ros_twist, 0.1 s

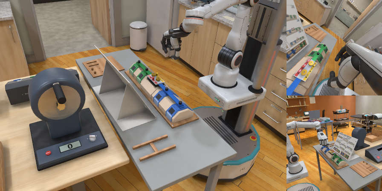R 458 -55 202, 2 -3 -100, 5 -100 3, 30, tips 23 30 157, 23 102 158, 9 62 105, -14 58 93, -30 56 85. Base. Camera 1107 1013 825, -34 -73 -59, -91 41 2

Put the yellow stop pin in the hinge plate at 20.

finished: true
